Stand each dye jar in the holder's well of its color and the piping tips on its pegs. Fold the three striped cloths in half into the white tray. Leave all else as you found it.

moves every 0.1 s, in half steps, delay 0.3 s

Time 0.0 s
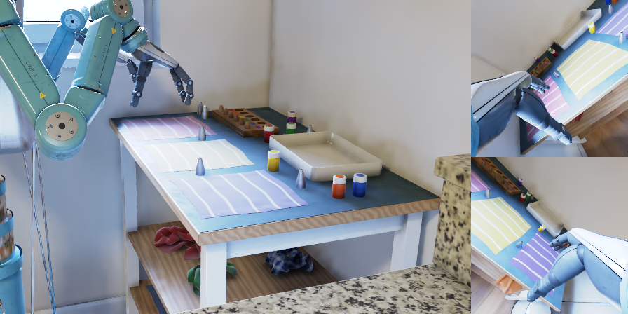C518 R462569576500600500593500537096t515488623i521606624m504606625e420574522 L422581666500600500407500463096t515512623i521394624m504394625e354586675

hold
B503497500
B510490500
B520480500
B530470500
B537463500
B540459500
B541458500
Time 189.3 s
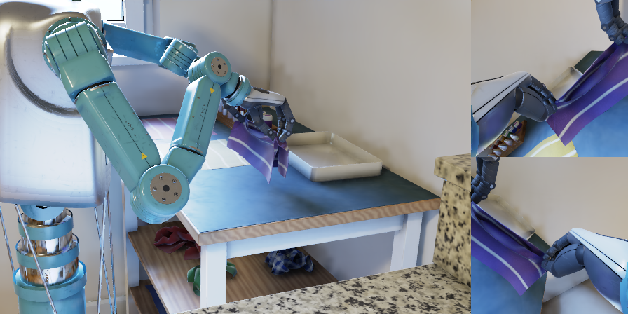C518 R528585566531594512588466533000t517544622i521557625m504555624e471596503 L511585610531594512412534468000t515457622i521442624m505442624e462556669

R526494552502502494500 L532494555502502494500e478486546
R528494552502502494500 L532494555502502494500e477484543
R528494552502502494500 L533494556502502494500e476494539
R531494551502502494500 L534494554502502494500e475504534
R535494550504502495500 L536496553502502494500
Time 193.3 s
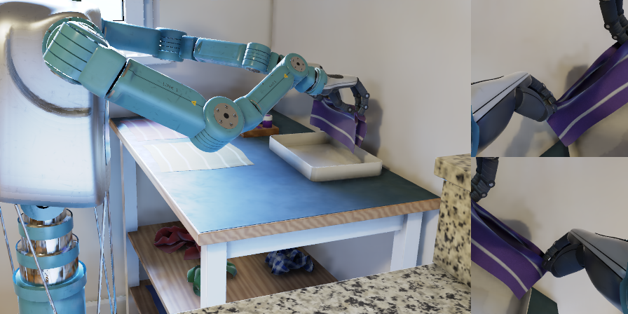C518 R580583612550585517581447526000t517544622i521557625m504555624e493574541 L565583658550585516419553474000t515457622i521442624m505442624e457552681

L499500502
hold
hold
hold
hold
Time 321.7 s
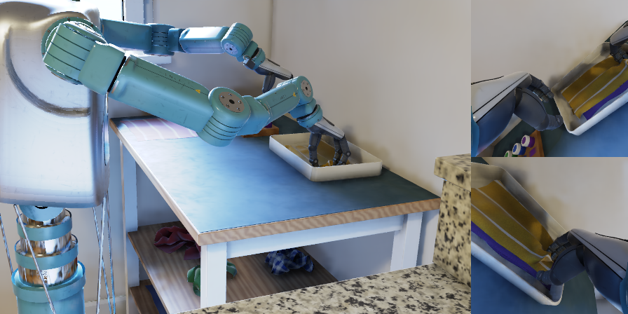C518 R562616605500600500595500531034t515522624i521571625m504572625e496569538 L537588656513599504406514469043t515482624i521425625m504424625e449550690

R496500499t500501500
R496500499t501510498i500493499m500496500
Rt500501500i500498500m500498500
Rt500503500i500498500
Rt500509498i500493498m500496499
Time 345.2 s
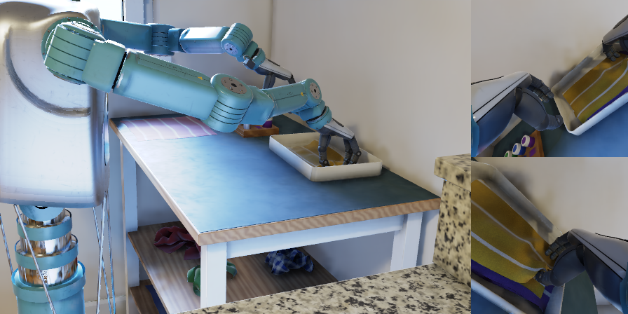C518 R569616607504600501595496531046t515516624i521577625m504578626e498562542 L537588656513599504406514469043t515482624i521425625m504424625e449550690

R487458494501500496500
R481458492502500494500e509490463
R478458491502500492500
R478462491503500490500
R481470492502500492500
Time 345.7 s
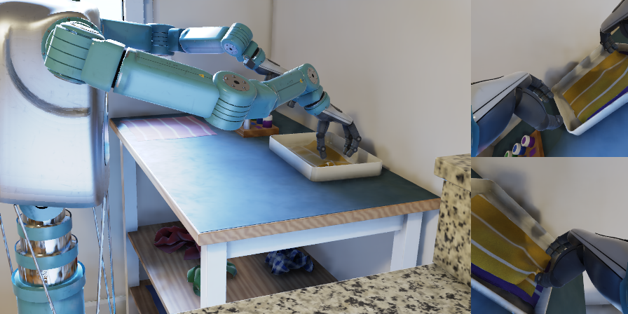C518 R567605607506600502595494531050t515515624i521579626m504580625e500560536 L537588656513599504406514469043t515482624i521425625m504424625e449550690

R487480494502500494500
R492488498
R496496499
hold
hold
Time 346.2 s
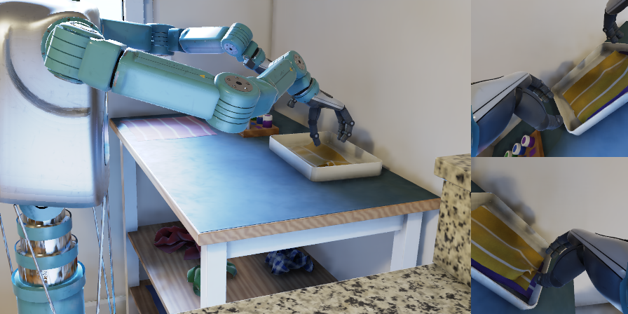C518 R563597605513599504594486531050t515515624i521579626m504580625e501560529 L537588656513599504406514469043t515482624i521425625m504424625e449550690

R502504501499500502500
R501510502499500504500t500498500i500501500m500501500
R503520503498500508500
R505530504497500510500t500498500i500502500m500502500
R507536504497500511500
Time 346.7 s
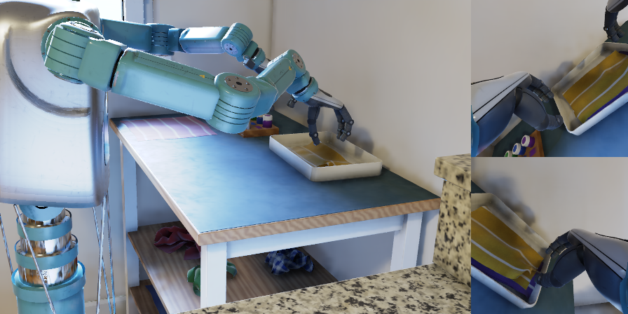C518 R563598605512599504594488531050t515514624i521579626m504580625e501560530 L537588656513599504406514469043t515482624i521425625m504424625e449550690

R507540504496500513500t500499500i500502500
R508538502497500511500t500499500
R506534502498500508500
R501530502
R500526500
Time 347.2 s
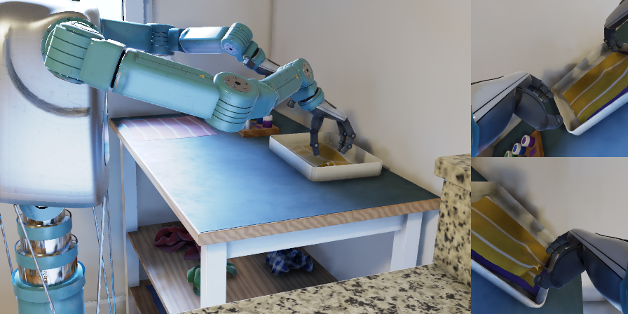C518 R564607606501600500595499531054t515512624i521582626m504582625e500561536 L537588656513599504406514469043t515482624i521425625m504424625e449550690

R500524500
R500522500
R500518500
R500514500t500502500i500498500m500498500
R498508499t500505500i500497500
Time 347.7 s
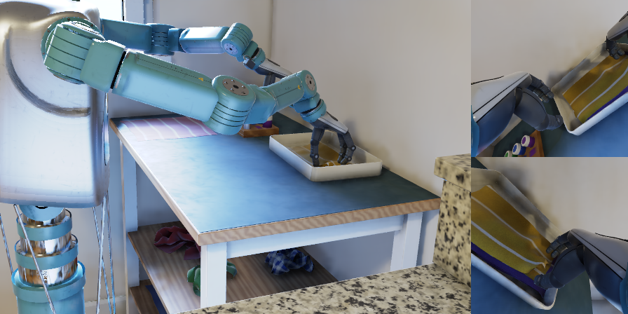C518 R564614606500600500595500531055t515512624i521582626m504582625e499563538 L537588655513599504406514469043t515482624i521425625m504424625e449550690

R496504499t500502500i500498500m500498500
R496500499t500503500i500498500
R494500498t501510499i500493499m500496499
R494500498t500503500i500496500m500496500
R494500498t500506499i500495499
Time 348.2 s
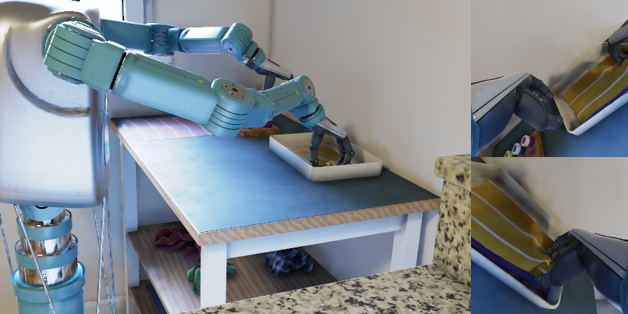C518 R564616606500600500595500531050t515515624i521580626m504580625e498564538 L537588656513599504406514469043t515482624i521425625m504424625e449550690

Rt499500500i500499500
R497500497t499502500i500496500m500495500
R494500498t500501500i500499500m500499500
R494500498t501508499i500495499m500497499
R494500498t500503500i500497500m500496500
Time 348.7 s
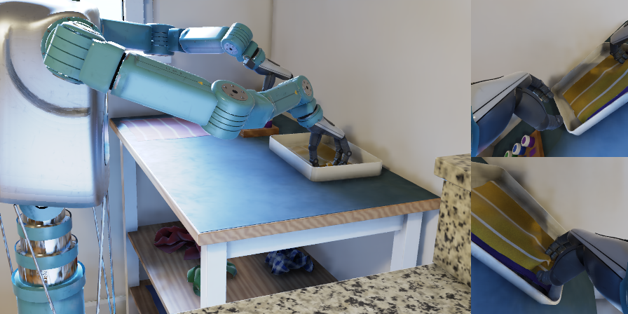C518 R562616605500600500595500531038t515521624i521573625m504575625e498565536 L537588656513599504406514469043t515482624i521425625m504424625e449550690

R494500498t500502500i500498500m500498500
Rt500509498i500494499m500496499
R496500499t500501500i500498500m500497500
Rt500503500i500499500m500498500
Rt501510498i500494499m500496499
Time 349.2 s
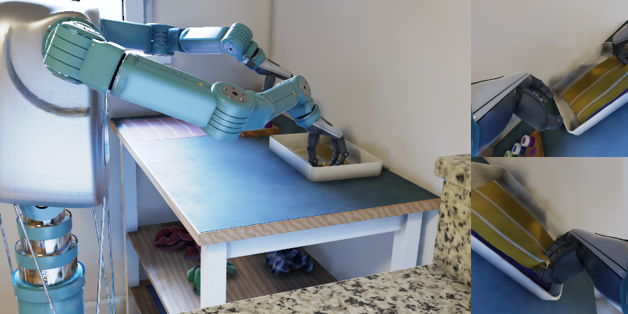C518 R561616605500600500595500531027t515527623i521568625m504570625e498565535 L537588656513599504406514469043t515482624i521425625m504424625e449550690

Rt500497501i500502501m500501501
Rt500505499i500497500m500497500
Rt500505499i500496499m500497500
Rt500506499i500495499
Rt500501500i500498500
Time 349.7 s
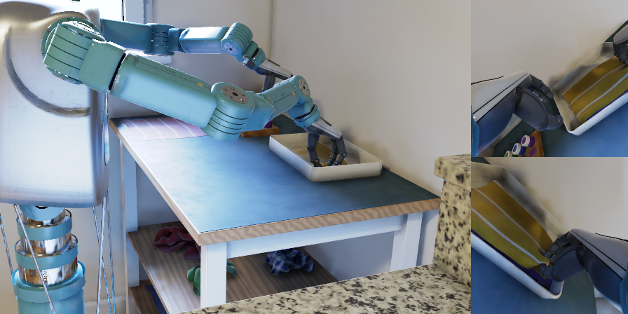C518 R561616605500600500595500531020t516532623i521566625m504568625e498566535 L537588656513599504406514469043t515482624i521425625m504424625e449550690

Rt500497501i500501501
R500498500t500496501i500502500
R502494501t500494502i500503501m500501501
R504488501t499488502i500508501m500507501
R506484502i500508501e506484502
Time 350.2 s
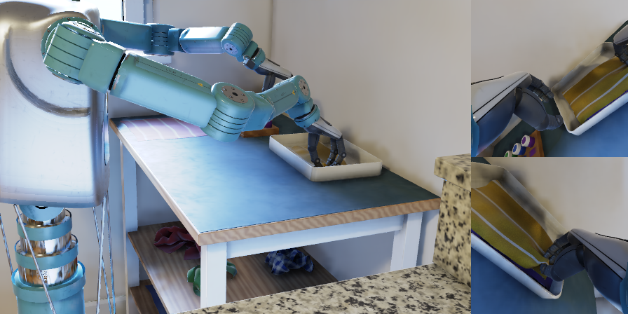C518 R561615605500600500595500531013t516535623i521562625m504564624e498565535 L537588656513599504406514469043t515482624i521425625m504424625e449550690

R504476501
R502466501t500499500i500499500m500499500
R498460501t500498500i500501500m500501500
R493454502501500498500t501500500i500499500m500500499
R484454504502500494500t500496500i500504500m500504500
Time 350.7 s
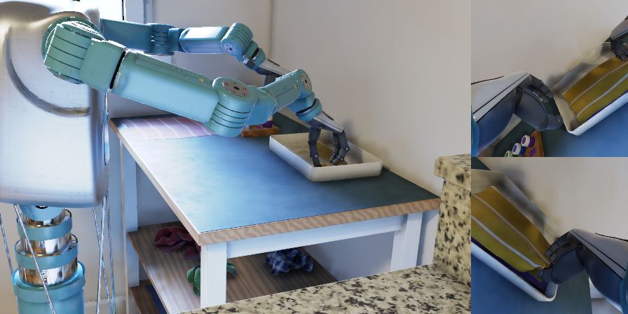C518 R561610605500600500595500531032t515524625i521570626m504570625e500562535 L537588656513599504406514469043t515482624i521425625m504424625e449550690

R475454507502500492500t500499500i500501500m500501500
R470452510503500490500t500496500i500504500m500504501
R467452511503500489500t500499500i500501500m500501500
R467458511503500489500t500496500i500504500m500504500
R472466510503500490500t500499500i500501500m500500499
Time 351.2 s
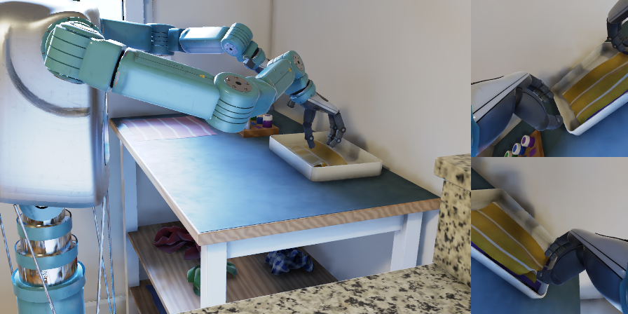C518 R557598606506600502595494531036t515521625i521572626m504573625e501560531 L537588656513599504406514469043t515482624i521425625m504424625e449550690

R481476507502500494500t500497500i500503500m500503500
R488484505
R495492503
R498498501500500500500
R500500500
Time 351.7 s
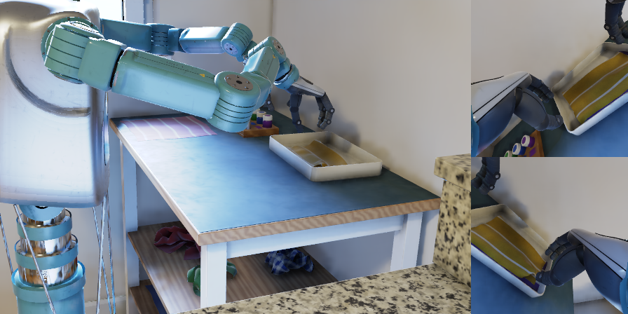C518 R551590609513599504594486530043t515518625i521576626m504576625e501559529 L537588656513599504406514469043t515482624i521425625m504424625e449550690

hold
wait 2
B499500504
B496499514
B494498526
B492498537
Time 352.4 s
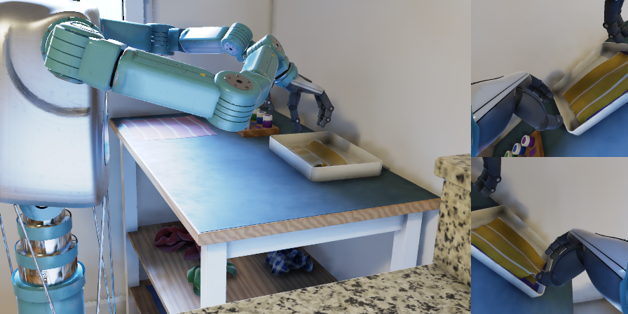C518 R551589609513599504594486531045t515517625i521577626m504577625e501559530 L537588656513599504406514469043t515482624i521425625m504424625e448550691

B489497547
B487497556
B485496563
B484495569
B484495573
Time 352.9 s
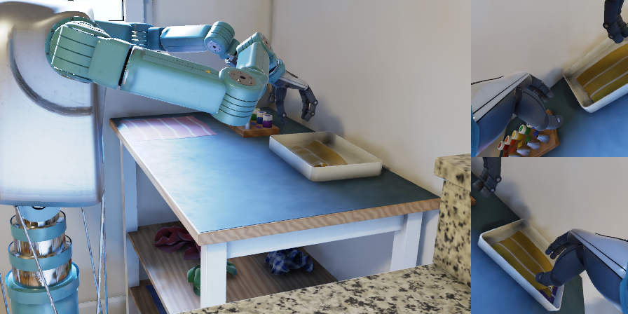C518 R539589630512599506588486545045t515517625i521577626m504577625e503559544 L519588674512599506412514455043t515482624i521425625m504424625e426550695

B483495576
B483495577
B483495576
B483495574
B484495569
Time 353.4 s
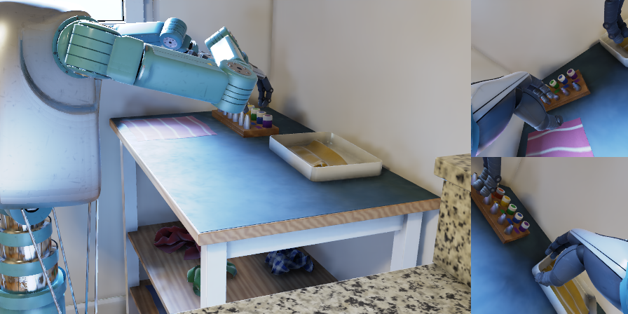C518 R511589664510599509573487568045t515517625i521577626m504577625e500559571 L479588700510599509428514432043t515482624i521425625m504424625e384550694

B486495563
B488496555
B489497546
B492498536
B494499526
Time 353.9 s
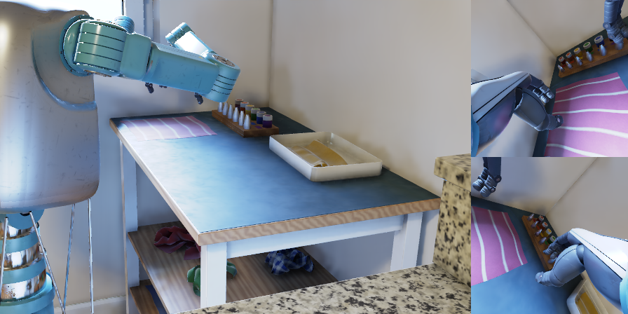C518 R478589685507599511553486584045t515517625i521577626m504577625e491559593 L438588713508599511447514416043t515482624i521425625m504424625e347550683

B497500514
hold
hold
hold
hold
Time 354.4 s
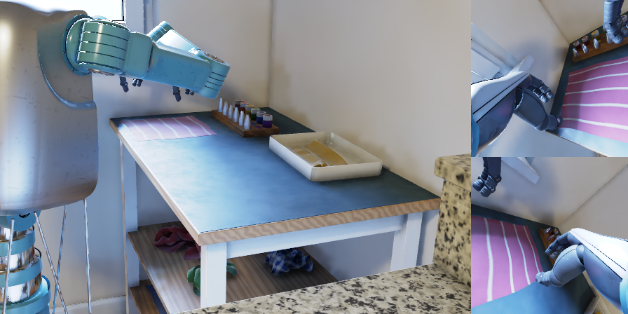C518 R466589691507599512546486588045t515517625i521577626m504577625e486559600 L424588715507599512454514412043t515482624i521425625m504424625e336550678

hold
R497502499500502500500 L499502503500502500500
R492506498500506500500t500501500i500499500m500499500 L499506503500504500500
R479512495498512501500 L497512506498508501500t500499500
R471518493496518502500i500498500m500498500 L496518509498512501500i500501500m500501500
R463524491496524502500 L493524513496516502500t501496500i500503500
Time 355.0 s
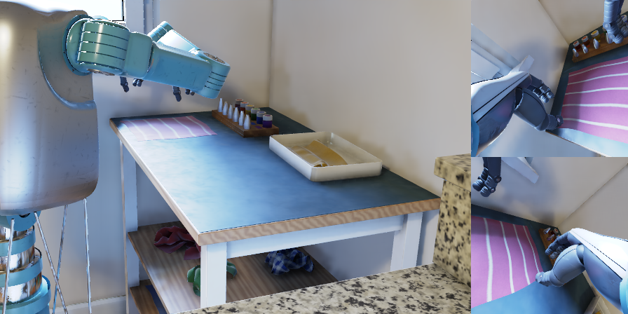C518 R466590691507599512547486587045t515517625i521577626m504577625e486559600 L424589715507599512453514413043t515482624i521425625m504424625e336550678

R457530487496528502500t500502500i500498500m500498500 L493528515496520502500t500499500i500502500m500502500
R451532486495530503500t501505499i500497499 L493528517496522502500t500496500i500502500
R451532486495530503500t500503500i500498500m500498500 L493530515496522502500t501491499i500506499m500503499
R451532486497532504500t500504500i500497500 L493530515496522502500t500499500i500501500m500501500
R451532486497532504500t500501500i500499500m500498500 L493532517497522504500t500495500i500504500m500502500
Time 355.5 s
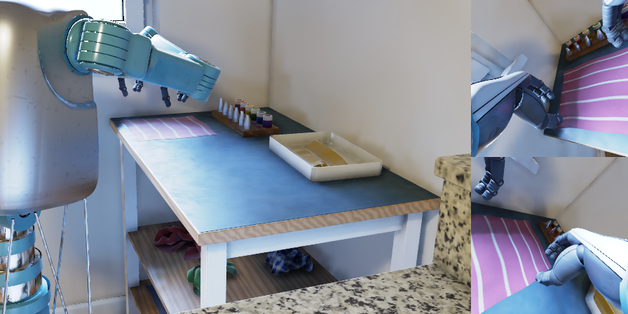C518 R457596688507599508564490577041t515519625i521574626m504575625e477563605 L423594718506599509441511420039t515480624i521427625m504426625e333552677

R451532486496532505500t500504500i500498500 L493530517497522504500t499503501i500498501m500501501
R452532487496530505500t500500499i500499500m500498500e451502520 L493532517497522504500i500499500
R459534488497524504500t500499500e462492518 L492538518497522504500
R467532490498520501500e471492514 L493544515497522504500t500501500
R477534492498512501500e480494509 L495542512498516501500
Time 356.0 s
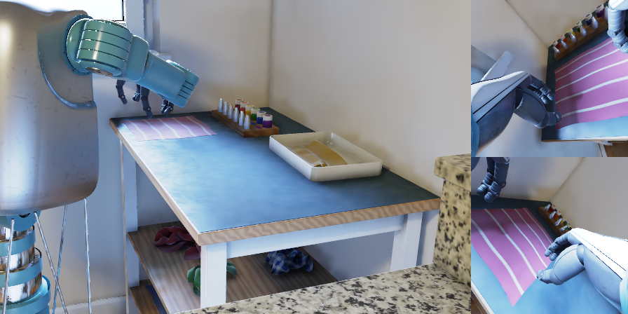C518 R444604684504600503583495555033t515524624i521571625m504572625e463567610 L421602722505600504426506433032t515476624i521430625m504428625e333554677

R484534495498506501500e489494506 L498538508498508501500
R491530496e497494504 L498532505
R494528497e499494503 L499532503
R495524498e501494502 L499524503
R496518500e499494503 L498516501
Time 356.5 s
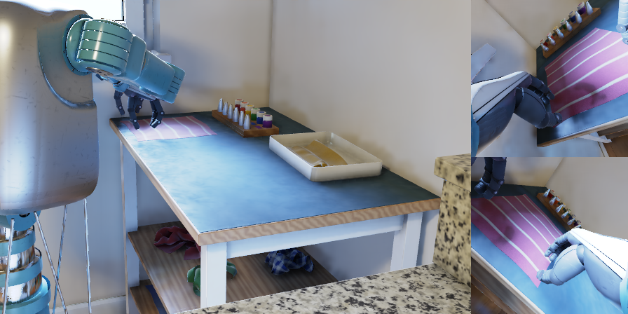C518 R438612682503600501589497544034t515522624i521571625m504571625e459565613 L419612725503600502418504443034t515477624i521429625m504429625e335557676

hold
L500502500
hold
hold
R502504499 L500504500
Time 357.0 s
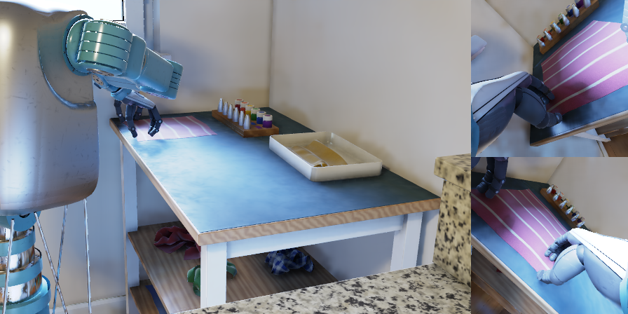C518 R436617682503600501590497544034t515522624i521571625m504571625e459564613 L419617725503600502418504443034t515477624i521429625m504429625e336560675

R502508499501500502500 L501506502
R502508499 L501508502
R500508500 L502508499499502503500
R500506500498500501500 L500506500
hold
hold
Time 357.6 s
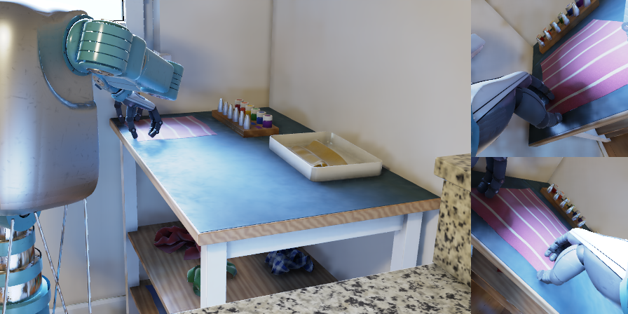C518 R437619682502600501590497544034t515522624i521571625m504571625e459565613 L419619726503600502418503444034t515477624i521429625m504429625e337560675

hold
Rt500503500i500498500m500499500 Lt500499500m500501500
Rt501511498i500493499m500497499 Lt501492498i500504499m500503499
Rt501518495i500489497m500494498 Lt501485496i500509498m500506498
Rt501518495i500490497m500494498 Lt502480495i499512497m500507498
Rt501512497i500493498m500494499 Lt502480494i499513497m500508498
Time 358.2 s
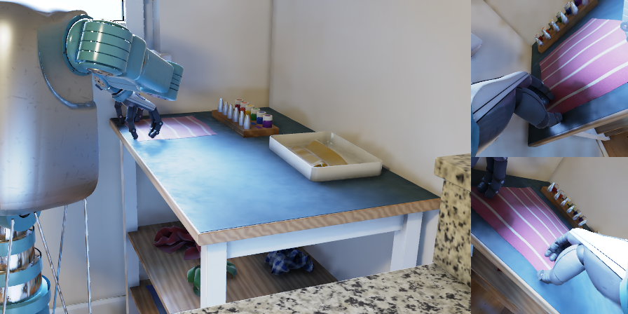C518 R436619682502600501590498544032t515523624i521570625m504571625e459565613 L419619726502600502417502444033t515477624i521429625m504429625e337560675

Rt500504500i500497500m500497500 Lm500506499
Rt501505499i500496500m500496500 Lt500493498i500506499m500505499
Rt500503500 Lt498518506i501491503m500496502
Rt500502500m500497500 Lt498517506i501493503m500497502
Rt500499501i500499500 Lm500497502
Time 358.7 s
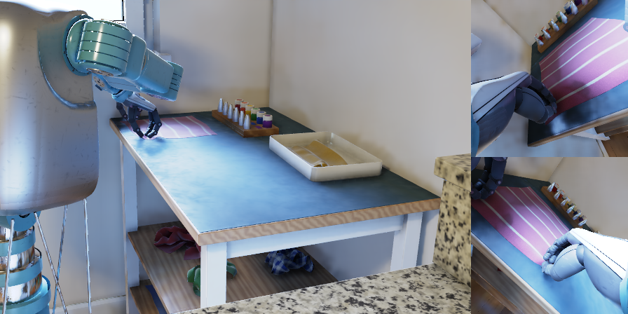C518 R437619681502600501590498544005t516541621i521558623m504563624e459565613 L419619726502600502417502444000t517454618i520443622m504439623e337560675

Lt500502501i500498501m500498501
Rt500498501i500500501m500499500 Lt500494499i500503499m500501500
Rt500497501i500501501 Lt501489497i500506498m500503499
Rt500496501i500502501
Rt499496502m500500501 L500502500
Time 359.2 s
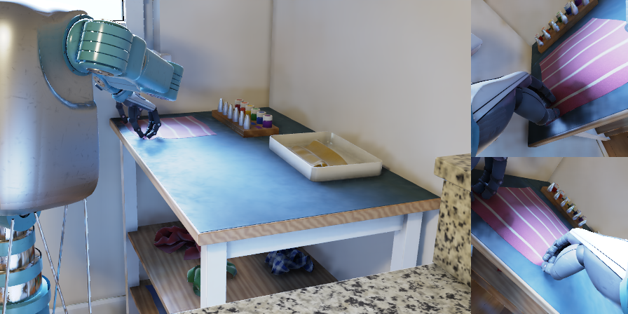C518 R437619682502600501590498544003t516541622i521557623m504561624e459565613 L419619726502600502417502444015t515466624i521437625m504436625e337560675

Rt499496502i500502501 Lt499511503i500496502m500500501
hold
Lt499510503
Rm500499500 Lt500505501m500499501
L500502500t500505501
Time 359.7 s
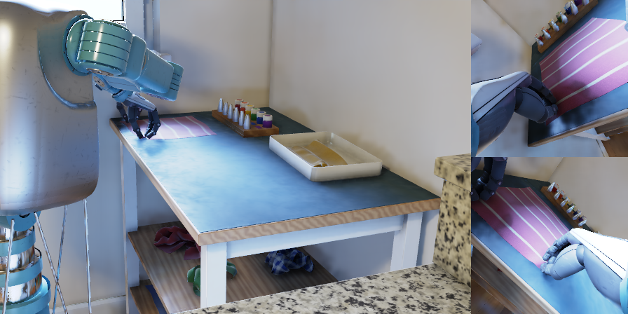C518 R437619682502600501590498544008t515537623i521560625m504560625e459565613 L419619726502600502417503444011t516464623i521439625m504438625e337560675

L500498500i500499500m501498501
L500494500t500508501i500497500m501496501
L500494500t500508501i500497500m500495500
L500494500501498497500t500504500m500498499
Lt500502500i500496500m500497499
L498500501i500497500m500498500
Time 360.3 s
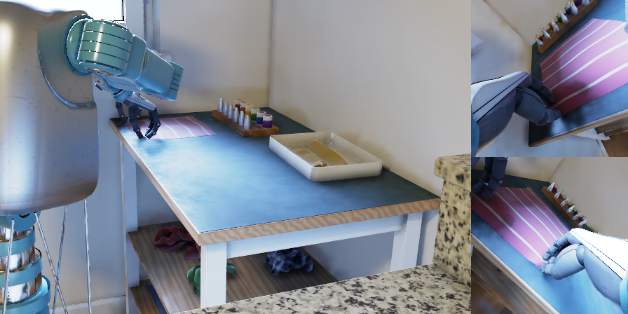C518 R437619682502600501590498544008t515537623i521560625m504560625e459565613 L419618726502600502417502444023t515473625i521436625m505435626e337560675

Lt500503500i500495500m500495500
L498500501502500499500t500502500i500498500m500498500
L498502501t500504500i500496500m500496500
L500504500
L500506500t500502500
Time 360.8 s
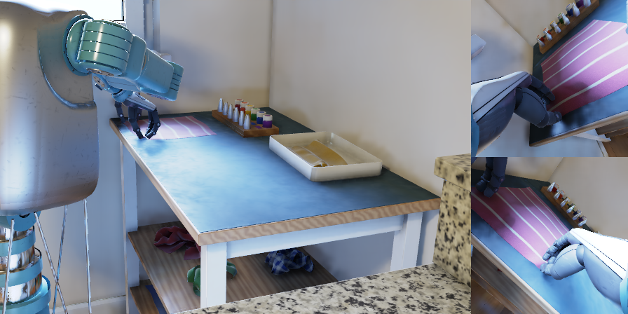C518 R437619682502600501590498544008t515537623i521560625m504560625e459565613 L419618726503600502418504443031t515476625i521430625m504430625e336560675

L500506500
L500506500
L500508500
hold
L500508500t500498500i500502500m500502500
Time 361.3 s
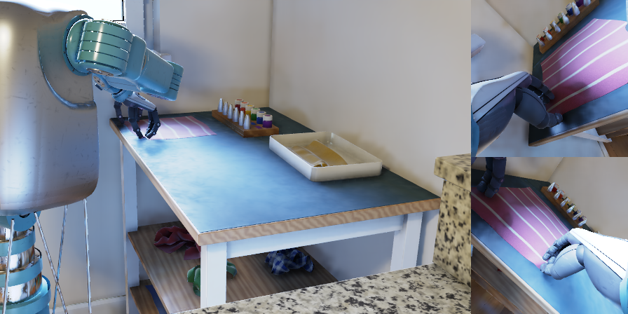C518 R437619682502600501590498544008t515537624i521560625m504560625e459565613 L419619726503600503418504444036t515479625i521428625m504427625e336561675

L500508500499500498500t501495500i500503500m500501500
L500508500501500497500t501489498i500506499m500503499
Lt502481496i499510498m500505499
Lt502479495i499510497m500506498
Lt502479494i499511497m500507498
Lt502484494i500510497m500507498
L498502501502500499500t501490496
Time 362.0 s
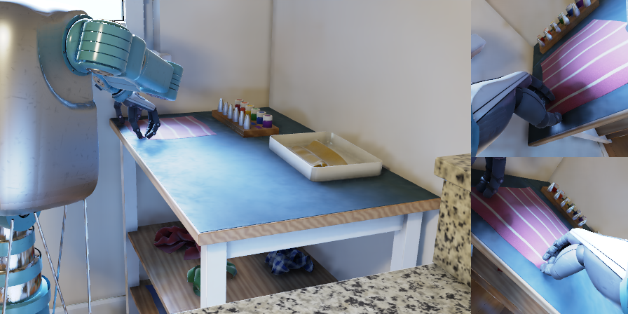C518 R437619681502600501590498544007t515537623i521560625m504560625e459565613 L419619726504600503418505444019t515468623i521436624m504432624e336561675

Lt500495499i500506499m500503500
Lt500500501i500504500m500500501
Lt499502502i500502501
Lt499504502i500501500m500500501
Lt499505502m500500501
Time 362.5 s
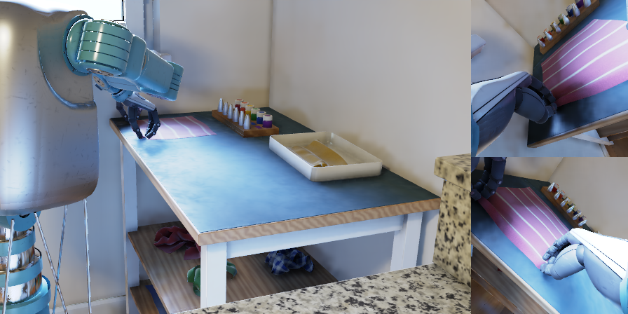C518 R437619681502600501590498544007t515537624i521560625m504560625e459565613 L419619726505600504418506444001t517456620i521441623m504439623e335561675

L497506499500500500500i500499501
Lt500504501i500498501
Lm500499501
Lt499505502
R500504500 Lt499506502i500498501
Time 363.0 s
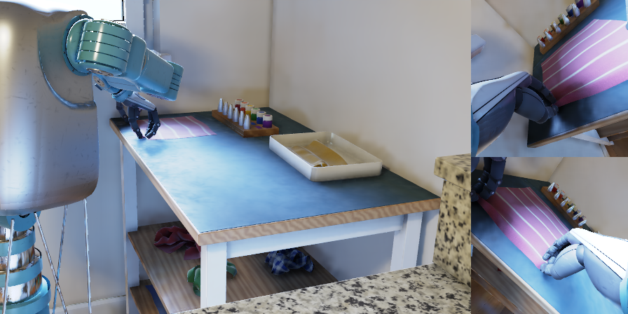C518 R437619681502600501590498544007t515537624i521560625m504560625e459565613 L419619726505600504418507444006t516461622i521441624m504439624e335561675

hold
Rt500497501 Lt500501501i500501500m500501500
Ri500501500m500501500 Lt500497499i500505498m500502499
Rt500502500i500498500m500499500 Lt500495498i500505498m500503499
Rt500505499i500496499m500498500 Li500504499
Rt501507497i500494498m500497499 Lt500496499
Rt501508497i500495498m500496499
hold
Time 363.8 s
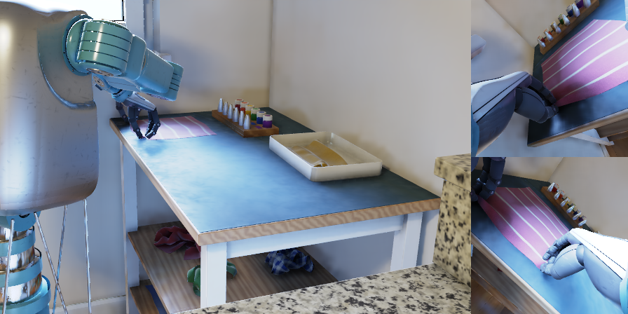C518 R436619681502600501590498544006t515538624i521559625m504560625e459565613 L419619726505600504418507444003t516459622i521443624m504441624e335562675

Rt500503500 Li500502499
Rt500502500 Lm500501500
Li500503499
Lt500497499
hold
Ri499498500
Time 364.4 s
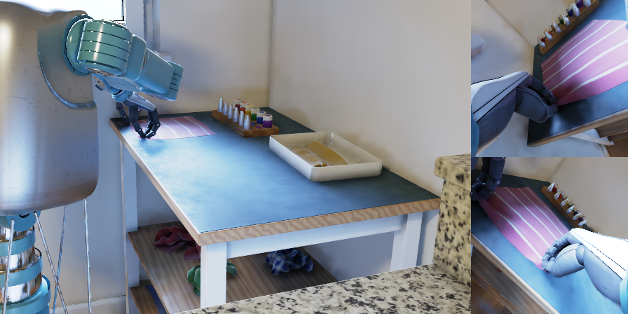C518 R437619682502600501590498544000t516544622i520555624m504557624e459565613 L419619726505600504418507444002t516459622i521443624m505442624e335561675

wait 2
R500500500
R500498500t500501500
R500496500t500498501i501500500m500499500
R500494500t500493502i501503501m500502501
R501494502t500488502i501508501m500506501
R501496502502502499500t500492501i500505501m500504501
Rt500490501i500508501m500507501
Rt500497500i500502500m500502500
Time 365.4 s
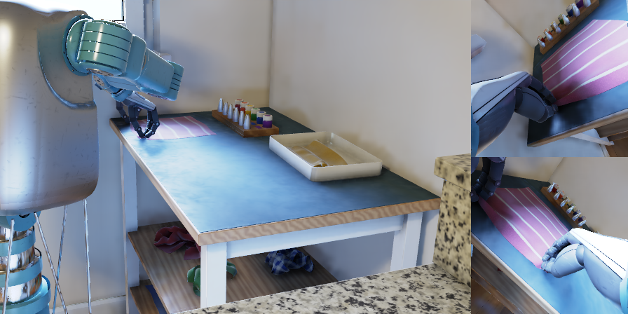C518 R437618681502600501590498544005t515538624i521558625m504559625e459564613 L419619726505600504418507444002t516459622i521443624m505442624e335561675

R501498502499502498500t500493500i500506500m500507500
Rt500498500i500501500m500501500
Rt500493500i500506500m500506500
R500500500502500499500t500498500i500502500m500502500
Rt500493500i500506500m500506500
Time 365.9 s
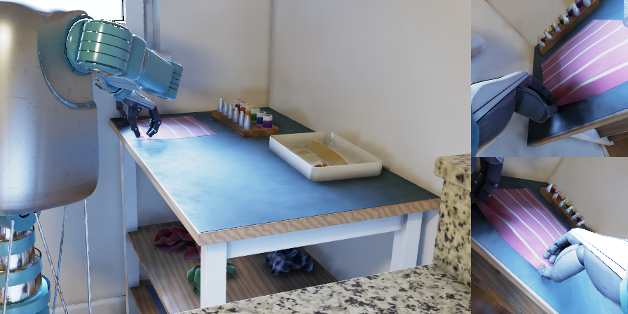C518 R437618682503600501590497543023t515528624i521566625m504566625e458564613 L419619726505600504418507444002t516459622i521443624m505442624e335561675

R501500502502502499500
R501500502t500496500i500504500
hold
hold
hold
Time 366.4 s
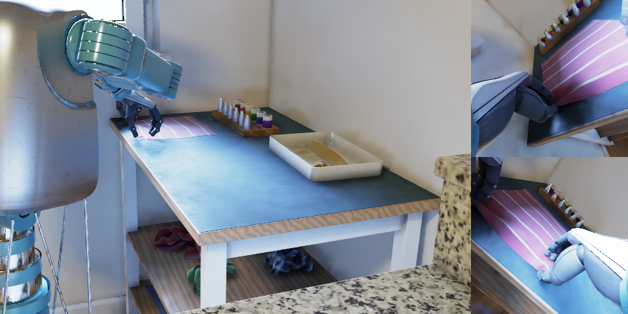C518 R437617682504600502591496542036t515521624i521573625m504572626e458564613 L419619726505600504418507444002t516459622i521443624m505442624e335561675

hold
R503502501
R504504503
R504506503
R504506503
R503508501
R503508501
hold
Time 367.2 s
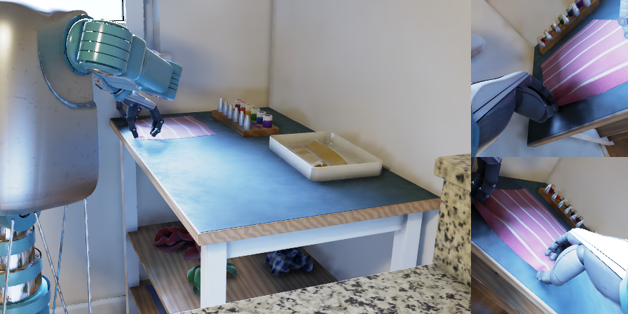C518 R437618682504600502591496542037t515521624i521573625m504572626e458565613 L419619726505600504418507444002t516459622i521443624m505442624e335561675

Rt500501500i500499500m500499500
R500504500499500498500t501505499i500497499m500498499
Rt501510499i500494499m500496499
Rt502518496i499489498m500494498
R503504501501500497500t502519496i499490498
Rt501518495i499489497m500494498
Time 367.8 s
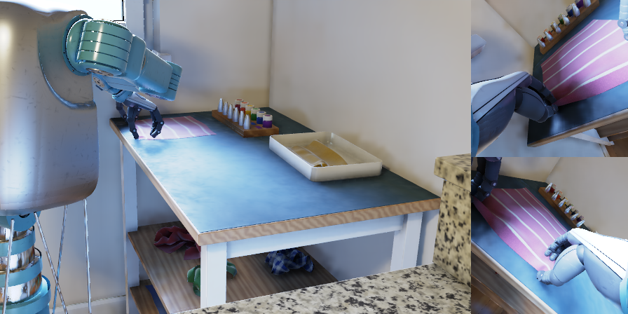C518 R437619682504600502590496542032t515523624i521570625m504570625e458565613 L419619726505600504418507444002t516459622i521443624m505442624e335561675

Rt501513496i500491498m500494499
Rt500507498m500494500
R500500500502500499500t500504499
Rt500502500i500497500m500497500
Rt499499501i500498500m500498500
